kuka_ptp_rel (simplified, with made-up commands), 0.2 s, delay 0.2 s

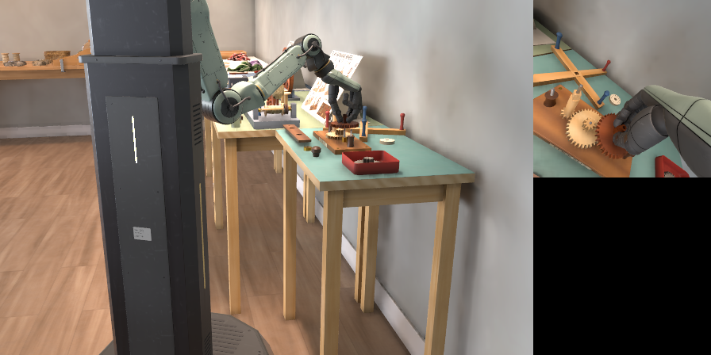R joints 41 12 110 -16 -86 20, 475 -396 901, 0 -4 -100, 42 -91 4, 7, tips 19 42 148, 31 68 150, 8 67 150, -13 52 68. Torso joints 650. Base. Camera -1243 -601 1216, 92 25 -29, 26 -97 -1

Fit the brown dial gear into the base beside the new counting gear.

PTP_REL {A1 0.02, A2 -0.05, A3 -0.07, A4 0.02, A5 0.11, A6 0.03}
GRIP(0.0)
